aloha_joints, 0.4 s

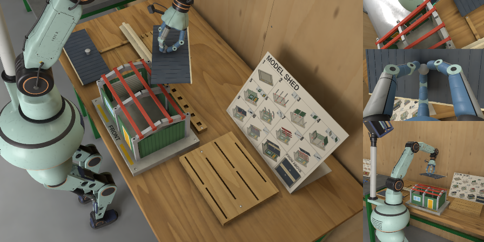R joints 11 23 77 -7 99 -40, 418 -118 281, -45 -5 -89, 77 48 -42, 18, tips 0 -16 145, 15 8 145, -15 8 145. Torso joints 285. Base. Camera -35 -1023 1218, 30 51 -81, 87 -50 0
[0.199, 0.403, 1.338, -0.120, 1.722, -0.706, 0.13, 0.000, -0.016, 0.145, 0.015, 0.008, 0.145, -0.015, 0.008, 0.145, 0.285, 0.000, 0.000, 0.000]

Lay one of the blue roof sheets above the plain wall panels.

[0.232, 0.391, 1.349, -0.162, 1.781, -0.925, 0.02, 0.000, -0.009, 0.142, 0.007, 0.004, 0.141, -0.004, 0.001, 0.139, 0.285, 0.000, 0.000, 0.000]
